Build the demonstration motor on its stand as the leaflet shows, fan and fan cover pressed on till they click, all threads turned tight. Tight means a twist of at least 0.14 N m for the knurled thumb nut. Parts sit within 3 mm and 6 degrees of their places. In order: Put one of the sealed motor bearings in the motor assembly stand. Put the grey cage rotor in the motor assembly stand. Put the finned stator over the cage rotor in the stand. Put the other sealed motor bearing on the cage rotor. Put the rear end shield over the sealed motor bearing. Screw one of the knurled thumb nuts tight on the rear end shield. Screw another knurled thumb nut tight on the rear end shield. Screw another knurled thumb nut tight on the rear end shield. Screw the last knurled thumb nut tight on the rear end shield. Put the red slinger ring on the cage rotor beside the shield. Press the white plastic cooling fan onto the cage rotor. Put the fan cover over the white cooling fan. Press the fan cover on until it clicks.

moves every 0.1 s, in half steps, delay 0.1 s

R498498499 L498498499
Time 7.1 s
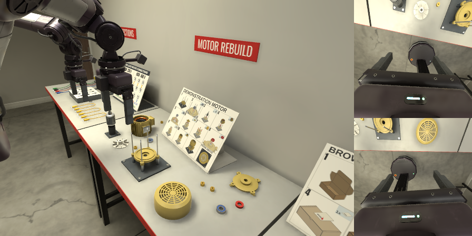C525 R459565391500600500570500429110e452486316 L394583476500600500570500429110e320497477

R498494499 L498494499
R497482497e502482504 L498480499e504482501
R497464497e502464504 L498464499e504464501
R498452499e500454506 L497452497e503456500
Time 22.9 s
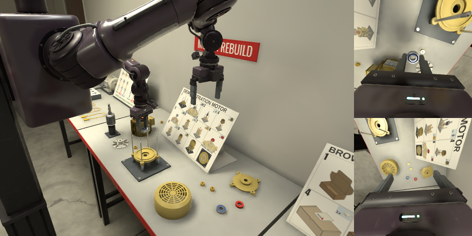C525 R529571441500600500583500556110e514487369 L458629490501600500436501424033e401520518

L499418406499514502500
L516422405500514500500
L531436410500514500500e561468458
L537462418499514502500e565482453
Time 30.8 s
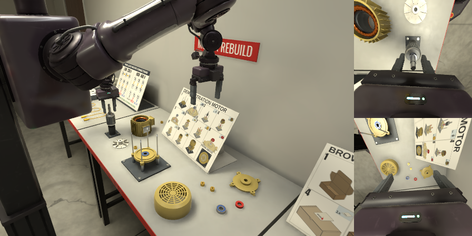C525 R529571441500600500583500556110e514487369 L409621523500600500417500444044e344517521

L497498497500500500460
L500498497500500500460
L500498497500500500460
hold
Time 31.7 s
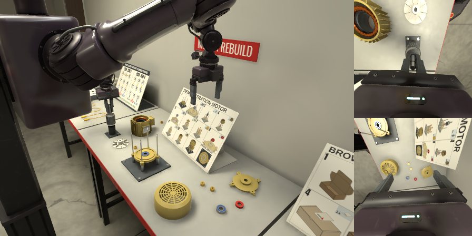C525 R529571441500600500583500556110e514487369 L409621522500600500417500444014e344517521

hold
L498474499
L498448499
L501426498
L502410494501500498500
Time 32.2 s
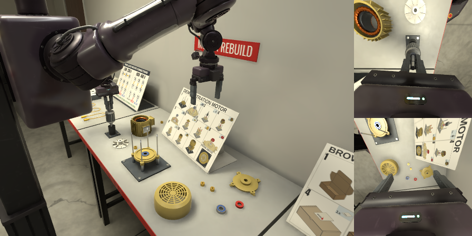C525 R529571442500600500583500556110e514487369 L409614523499600499417499444014e342517520

L505404488
L514404481
L537414458e534452506
L558424434e562428509
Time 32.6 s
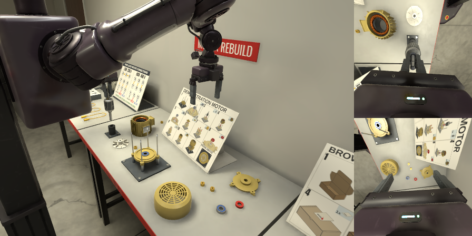C525 R529571442500600500583500556110e514487369 L411595520500600499418500443014e339513518

L571440416e585420506
L576456407e599428502
L576470404e608446498
L576480404e613462495
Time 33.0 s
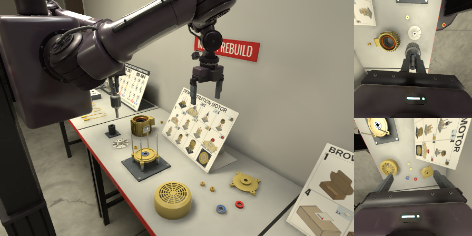C525 R529571441500600500583500556110e514487369 L429585499500600500417500444014e361495520

L576488404e620472488
L579492404e625482479
L579496404e621488470
L579500404e618494462
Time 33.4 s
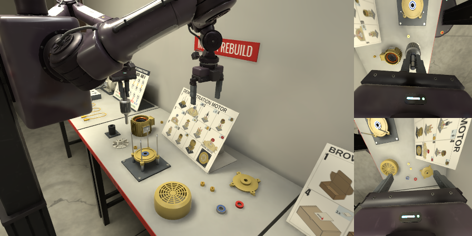C525 R529571442500600500583500556110e514487369 L444584481500600500417500444014e380491517

L576510404e617504454
L572522409e611516449
L563540419e599526448
L551554436e583538453
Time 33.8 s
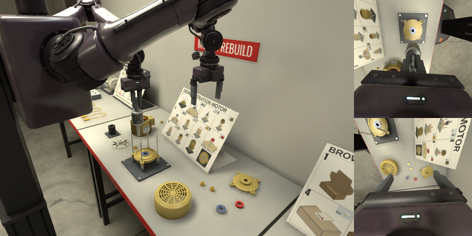C525 R529571441500600500583500556110e514487369 L461589461500600500417500444014e406492508

L529554461e556538469
L509542487e529530485
L497520500e511518496
L495500503e504502495
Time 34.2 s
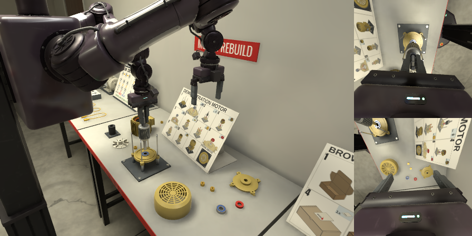C525 R530571441500600500583500556110e514487369 L467602453500600500417500444014e419500501

L497492500e501494496
hold
hold
L497500500
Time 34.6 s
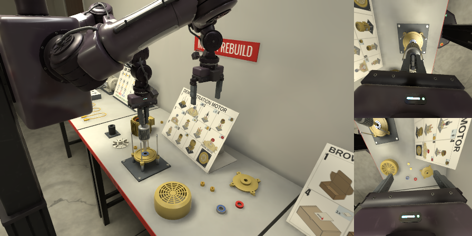C525 R529571441500600500583500556110e514487369 L467602454500600500417500444014e420500501

L497508500
L494516500
L496516499
L496512499
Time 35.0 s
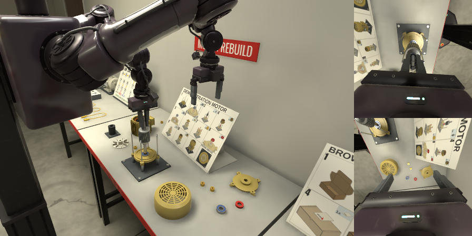C525 R529571441500600500583500556110e514487369 L467606454500600500417500444014e420502501

L496504499
L496498499
hold
hold
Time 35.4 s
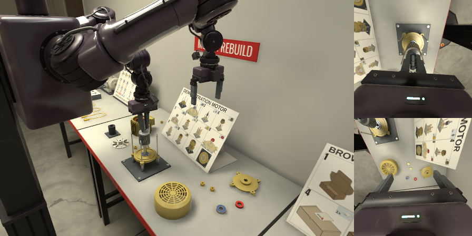C525 R529571441500600500583500556110e514487369 L467608453500600500417500444014e421504500

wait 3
L494490500
hold
L494492500
hold
hold
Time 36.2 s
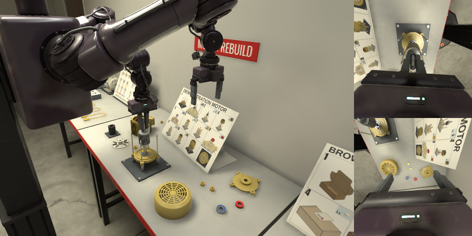C525 R529571441500600500583500556110e514487369 L467608454500600500417500444014e421504501

L497506500
L497520500
L496526499
L496524499
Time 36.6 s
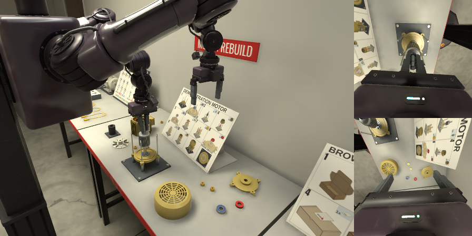C525 R529571441500600500583500556110e514487369 L467611454500600500417500444014e422506501

L496518499
L496510499
L496506499e508504491
L496504499e505502494
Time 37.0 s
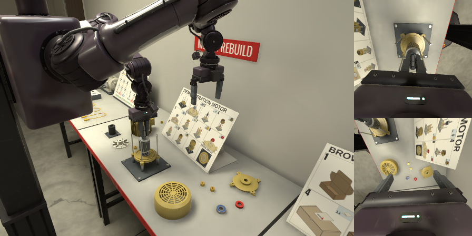C525 R529571441500600500583500556110e514487369 L467617454500600500417500444014e423510500

Le503502497
L496496502
hold
hold
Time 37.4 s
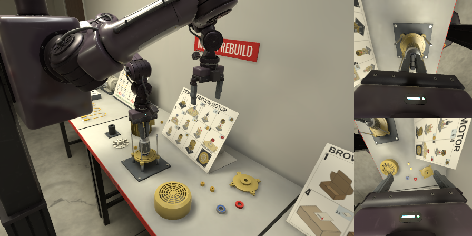C525 R529571441500600500583500556110e514487369 L467618453500600500417500444014e424510500

L496502499500500500520
hold
hold
hold
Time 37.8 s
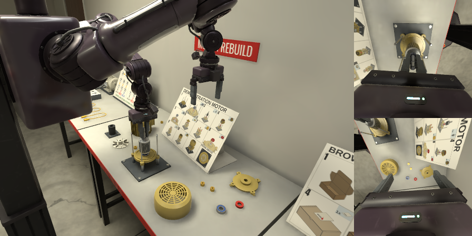C525 R529571441500600500583500556110e514487369 L467618454500600500417500444014e424510500

hold
hold
hold
hold
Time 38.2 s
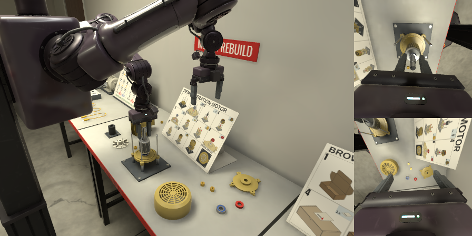C525 R529571441500600500583500556110e514487369 L467619453500600500417500444034e424510500

L497472500
L496444502
L496428505500498500500e483456504
L494426513500492500540e476452506
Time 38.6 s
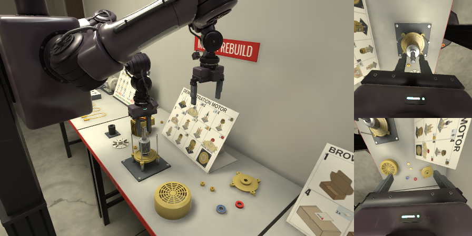C525 R529571441500600500583500556110e514487369 L467611454500600500417500444034e422507501

L487442545500470500540e459468525
L480464581500448500540e442490545
L473488607500434500540
L470508623500424500540
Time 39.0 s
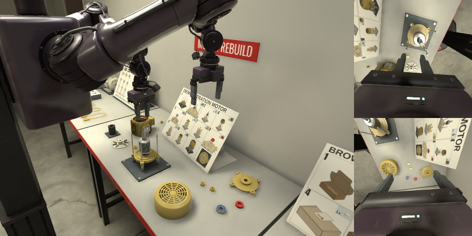C525 R529571441500600500583500556110e514487369 L464600466501600500437500423045e413500507

L470522623500422500540
L470528620502422501540
L471532618502422501529e444526531
L471536618500424500500e449528525
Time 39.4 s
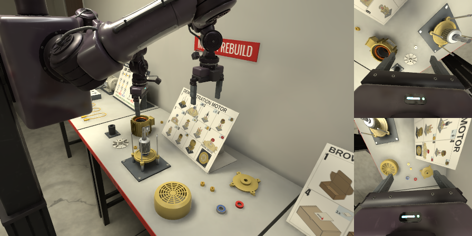C525 R529571441500600500583500556110e514488369 L458605494500600500492500400103e397505518

L472540617500426500500e459534520
L474548612500428500500e468536515
L476558604501434498500e481540510
L479564588503444500500e495544506
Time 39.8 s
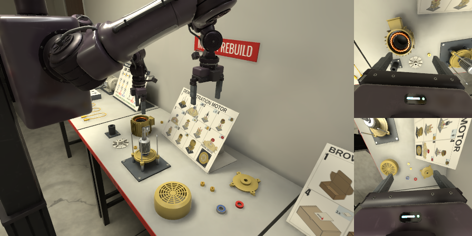C525 R529571441500600500583500556110e514487369 L453616520500600499547499412110e386512522

L485558556503462500500e506536502
L492548527501482498500
L498528509500494500500
hold
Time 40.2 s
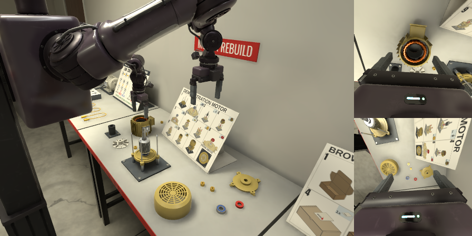C525 R529571441500600500583500556110e514487369 L450628531500600500568500426110e385520523

hold
hold
L498498499501500498500
hold
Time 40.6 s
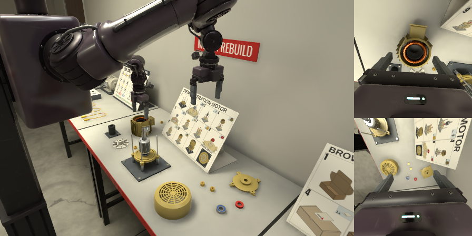C525 R529571441500600500583500556110e514487369 L450628531500600500568500426110e386521523

hold
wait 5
L500498497
hold
hold
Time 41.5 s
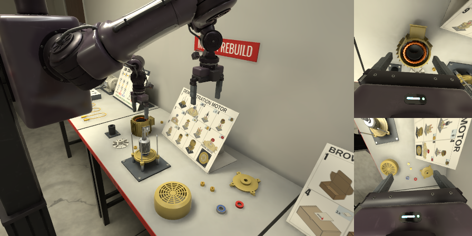C525 R529571441500600500583500556110e514487369 L450628531500600500568500426110e386521523

hold
L498512496500502500500
L502526494500504500500
L501526496500504500500
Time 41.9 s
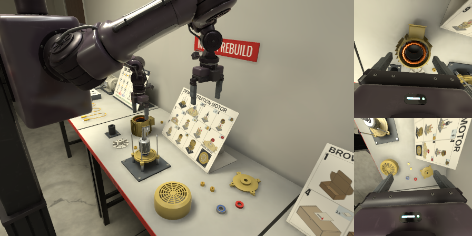C525 R529571441500600500583500556110e514487369 L450630530500600500567500426110e386521523

L498520496
L497512500
L495506503
L494510500
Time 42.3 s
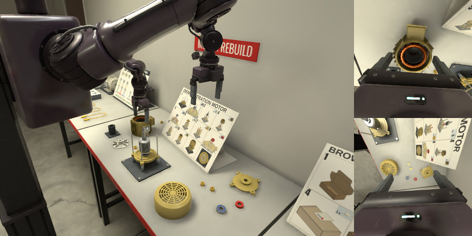C525 R529571441500600500583500556110e514487369 L451634531500600500566500425110e388524523

L496516499
L498518499
L500516500
L498510499
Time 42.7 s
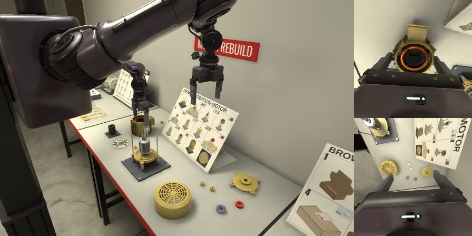C525 R529571441500600500583500556110e514487369 L450638531500600500566500425110e389526522

hold
hold
L498498499500500500460
L498498499500500500460
L497500497500500500460
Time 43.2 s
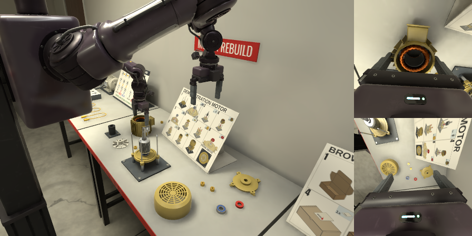C525 R529571441500600500583500556110e514487369 L450639531500600500566500425110e389527522

L497498497500500500460
L497498497500500500490
L497498497500500500490
L498498499500500500490
hold
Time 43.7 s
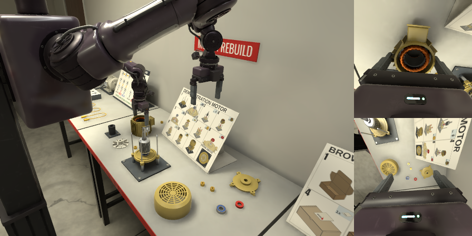C525 R529571441500600500583500556110e514487369 L450639531500600500566500425108e389527522

hold
hold
hold
R510484495 L497482497
R525470493e489482509 L498462496500502500500
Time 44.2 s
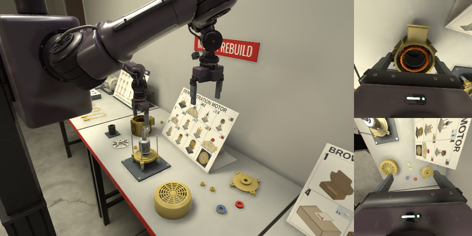C525 R529571441500600500583500556110e514487369 L450639531500600500566500425108e389527522

R544468486e484474512 L502436491500506500500e496464502
R557474478 L509414484503510497500e493454502
R549490477 L509396468501516498500e490446502
R534506482 L511402457498522499500e496452499
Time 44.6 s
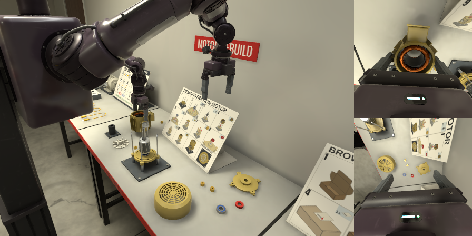C525 R540565440500600500583500556110e512483369 L450628529499600500561501421108e387521523

R515510489 L514416451500526497500e504464495
L512430447500530500500e511470494
R497500497 L513430445500534500500e515468492
L513432442500534497500e520468489
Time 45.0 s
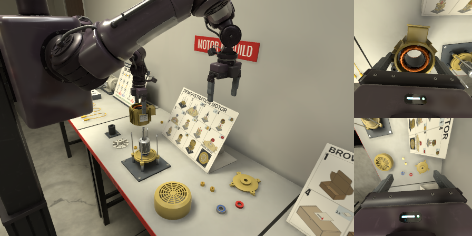C525 R544567438500600500583500556110e512484370 L453613518499600500543500409108e386513523

L513436437501534498500e522466487
L514438432500536500500e529470485
L513442434498538499500e527470484
L514444435498538499500e529470482
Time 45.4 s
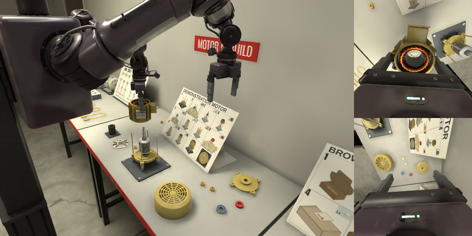C525 R544567438500600500583500556110e512484370 L456602504499600500516500401108e389506521

R497498497 L514446435500538500500e533472481
L514446432500538500500e534474479
L512448431500538497500e531470477
L512448431500540497500e531466474
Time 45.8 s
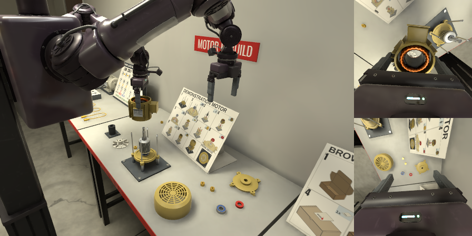C525 R544567438500600500583500556110e512484370 L460594490499600500486500401108e395500517

L512450431500540500500e537456463
L511450430500540500500e536452459
L514452430498540499500e533458460
L514456430498542499500e533470462
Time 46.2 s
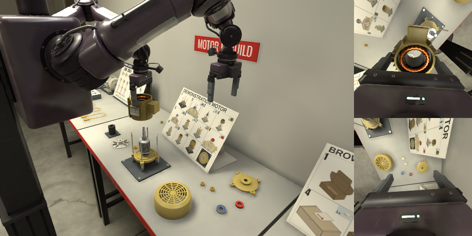C525 R544567438500600500583500556110e512484370 L463586475499600500455500410108e402492510

L514462430498542499500e536478462
L510468434500540500500e536482462
L509480441501534498500e533488465
L507494453501528498500e531496471
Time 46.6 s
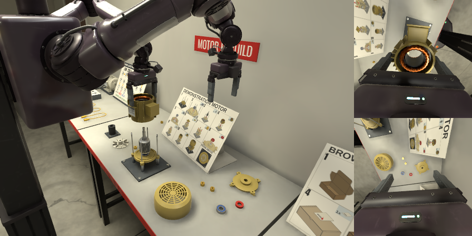C525 R544567438500600500583500556110e512484370 L467581460500600500429500429108e409487502

L502504470500518500500e524504481
L499508486498508499500e516510490
L495502496e507504495
L494490500e502498494
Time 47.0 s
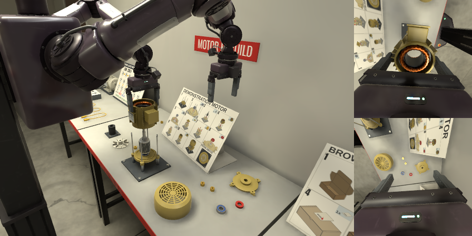C525 R544567438500600500583500556110e512484370 L469585454500600500422500438108e415488499

L494484500500500500500e502498494
Le502496494
Le501496496
Le501494496
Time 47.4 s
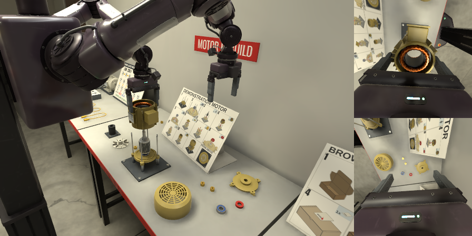C525 R544567438500600500583500556110e512484370 L468585454500600500422500438108e415488499

Le501496496
R493496499 Le501496496
Le501496496
L496484499e501498496
R494498498 Le500498497
